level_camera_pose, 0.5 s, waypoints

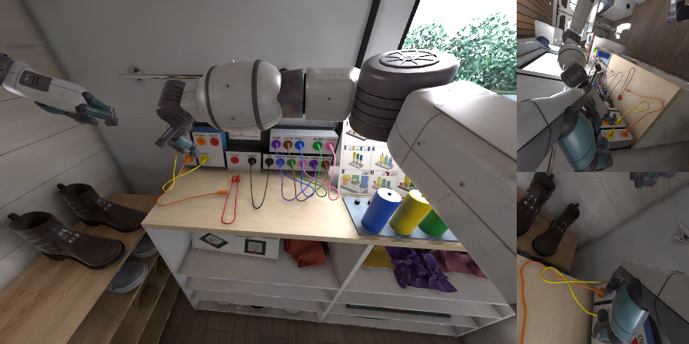R -255 319 565, 23 90 37, -86 0 52, 14, tips 24 34 133, 26 83 135, 8 54 93. L -438 171 481, 5 76 64, -100 0 8, 13, tips 24 -35 133, 26 -82 135, 9 -54 93. Base. Head 0 35. Camera 452, 0 58 81, 100 0 0
R436580391523590537414500552014t500500500i500500500m500500500 L391543370505576564400500508013t500500500i500500500m500500500 B500500500 E500500

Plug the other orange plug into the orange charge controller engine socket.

R458597379543588520457501590014i500501499m501500500 Lt501500500i500501500
